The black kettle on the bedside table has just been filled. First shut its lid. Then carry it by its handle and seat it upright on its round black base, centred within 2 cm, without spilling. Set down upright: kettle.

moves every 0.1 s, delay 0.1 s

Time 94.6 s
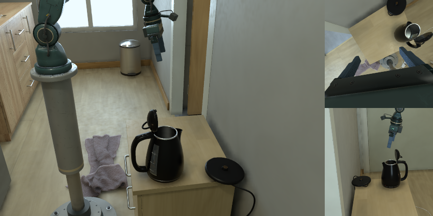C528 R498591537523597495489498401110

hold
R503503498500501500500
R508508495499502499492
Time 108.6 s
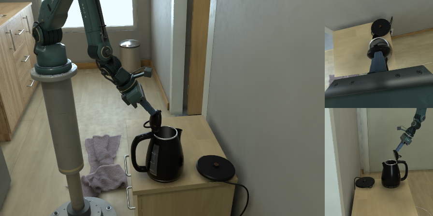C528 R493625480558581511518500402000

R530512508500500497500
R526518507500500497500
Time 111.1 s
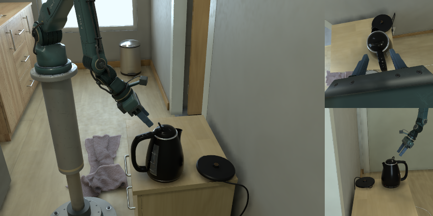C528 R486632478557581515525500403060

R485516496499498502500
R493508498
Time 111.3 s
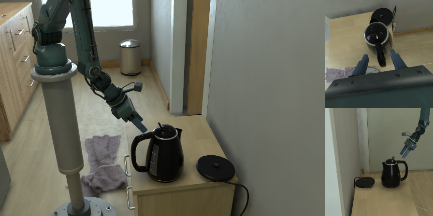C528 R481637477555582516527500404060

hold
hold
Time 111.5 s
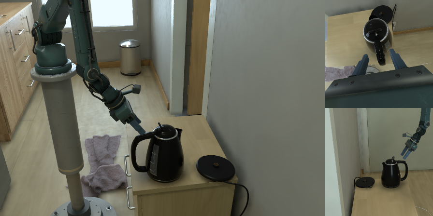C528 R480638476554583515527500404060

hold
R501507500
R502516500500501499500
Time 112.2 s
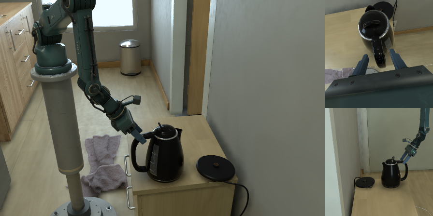C528 R481650477556581516527500404060

R510528503
R510522503
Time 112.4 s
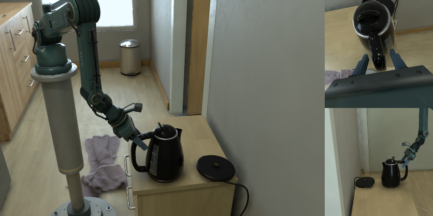C528 R483656477557581516527500404060

R510516502
R508511502
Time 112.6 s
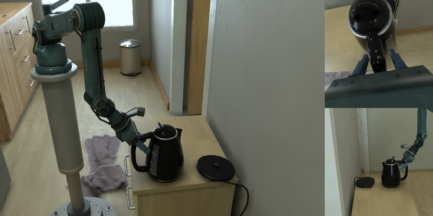C528 R485660478557581516527500404060

R505505502
R502502501
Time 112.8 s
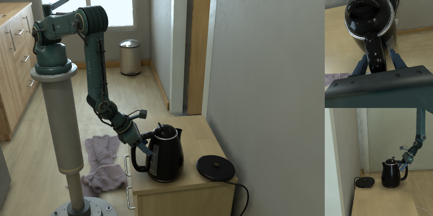C528 R486662478557581516527500404060

hold
R500500500500501499460
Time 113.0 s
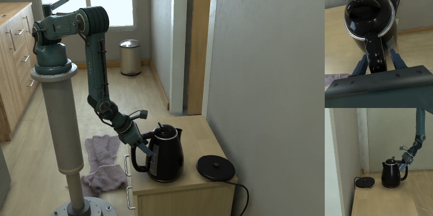C528 R487663478557581516527500404060

R500500500500501499460
R500500500500500500460
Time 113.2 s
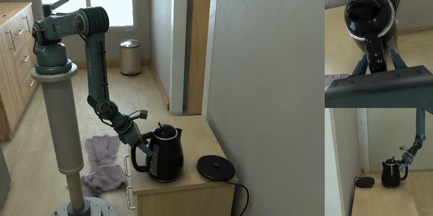C528 R487663479557580516526500404060

hold
R500500499500500500460
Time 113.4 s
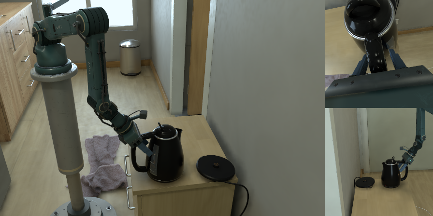C528 R486663478557581516527500404048

R501500500500500500463
R501500500
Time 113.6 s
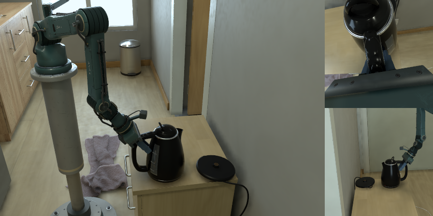C528 R486663478557581516527500404026

hold
hold
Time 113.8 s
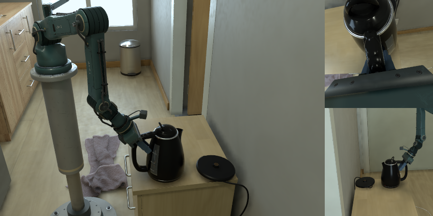C528 R486663478557581516527500404026

hold
R501498500
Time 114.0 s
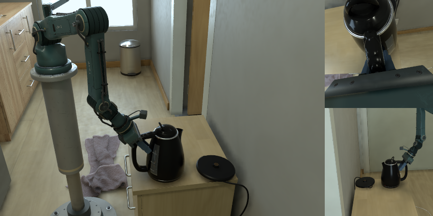C528 R486663478557581516527500404026

R501494500
R501489500
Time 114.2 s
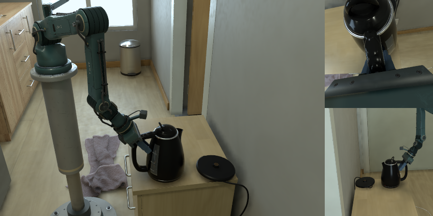C528 R486663478557581516527500404026

R501483500
R501478500
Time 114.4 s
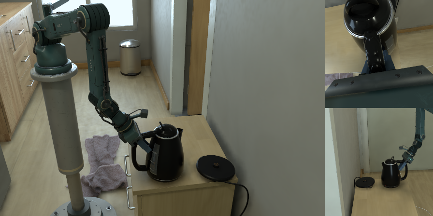C528 R486661478554583515526500404026

R502475500
R500474499
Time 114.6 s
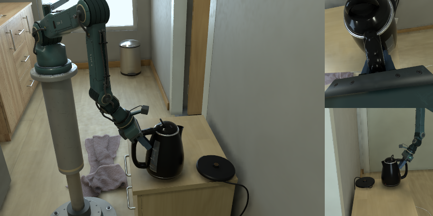C528 R486657479554583515527500404026

R500478499
R500486500
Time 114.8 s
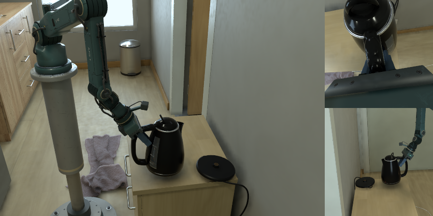C528 R486653478554583515527500404026

hold
hold
